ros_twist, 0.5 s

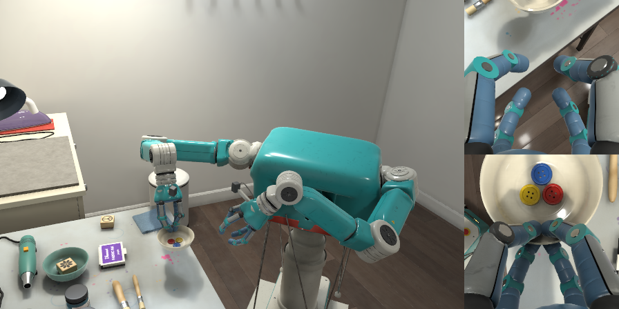R 495 -340 114, 38 32 -87, -1 -94 -35, 5, tips 0 -9 123, 8 0 124, 0 9 124, -9 0 124. L 500 -162 154, 16 -66 -73, -67 -62 41, 36, tips 0 24 123, 25 0 123, 0 -25 123, -25 0 123. Camera 1350 125 807, -86 -29 -42, -35 94 5

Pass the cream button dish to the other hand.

right_twist: {linear: {x: -0.001, y: 0.062, z: -0.002}, angular: {x: 0.01, y: 0.01, z: 0.20}}
right_gripper: {position: 0.000}
right_thumb: {thumb_x: 0.000, thumb_y: 0.000, thumb_z: 0.000}
right_index: {index_x: 0.000, index_y: 0.000, index_z: 0.000}
right_middle: {middle_x: 0.000, middle_y: 0.000, middle_z: 0.000}
right_ring: {ring_x: 0.000, ring_y: 0.000, ring_z: 0.000}
left_twist: {linear: {x: 0.019, y: -0.044, z: -0.008}, angular: {x: 0.07, y: 0.16, z: 0.05}}
left_gripper: {position: 0.035}
left_thumb: {thumb_x: 0.000, thumb_y: 0.000, thumb_z: 0.000}
left_index: {index_x: 0.000, index_y: 0.000, index_z: 0.000}
left_middle: {middle_x: 0.000, middle_y: 0.000, middle_z: 0.000}
left_ring: {ring_x: 0.000, ring_y: 0.000, ring_z: 0.000}
